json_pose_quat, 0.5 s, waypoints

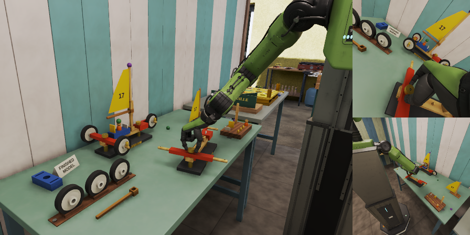R 278 -429 99, -1 1 -100, 24 -97 -2, 16, tips 15 24 125, 15 67 125, 6 45 69, -10 42 62. Base. Camera 915 113 493, -68 -67 -31, -71 70 3
{"arm": {"position": [0.278, -0.429, 0.099], "rotation": [0.008, -0.993, -0.121, 0.004], "gripper": 0.016, "thumb": [0.015, 0.024, 0.125], "index": [0.015, 0.067, 0.125], "middle": [0.006, 0.045, 0.069], "ring": [-0.010, 0.042, 0.062]}, "base": [0.000, 0.000, 0.000]}

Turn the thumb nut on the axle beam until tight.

{"arm": {"rotation": [0.007, -0.993, -0.120, 0.004], "gripper": 0.002, "thumb": [0.002, 0.036, 0.125], "index": [0.029, 0.056, 0.124], "middle": [0.006, 0.045, 0.068]}}
